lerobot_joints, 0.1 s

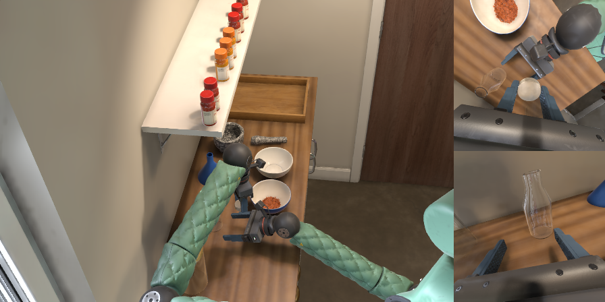R joints 17 1 -28 101 -159 43 -11, 825 123 51, 74 60 -31, 63 -78 0, 90. L joints 72 35 -71 103 -103 102 140, 776 105 204, 0 0 -100, -97 23 0, 40. Torso joints 805. Camera -204 731 1511, 63 -38 -68, -57 -82 -7
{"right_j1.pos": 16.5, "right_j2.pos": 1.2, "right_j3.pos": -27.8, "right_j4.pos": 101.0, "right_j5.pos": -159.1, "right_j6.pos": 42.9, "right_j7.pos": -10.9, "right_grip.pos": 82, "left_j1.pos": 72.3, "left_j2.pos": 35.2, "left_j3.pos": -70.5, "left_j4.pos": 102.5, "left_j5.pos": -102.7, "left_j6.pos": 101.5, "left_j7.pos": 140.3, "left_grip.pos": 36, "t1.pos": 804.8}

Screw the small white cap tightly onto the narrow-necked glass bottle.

{"right_j1.pos": 17.6, "right_j2.pos": 0.0, "right_j3.pos": -27.0, "right_j4.pos": 98.9, "right_j5.pos": -160.4, "right_j6.pos": 42.6, "right_j7.pos": -10.5, "right_grip.pos": 100, "left_j1.pos": 72.3, "left_j2.pos": 35.7, "left_j3.pos": -70.4, "left_j4.pos": 102.9, "left_j5.pos": -102.4, "left_j6.pos": 101.7, "left_j7.pos": 140.3, "left_grip.pos": 27, "t1.pos": 804.8}
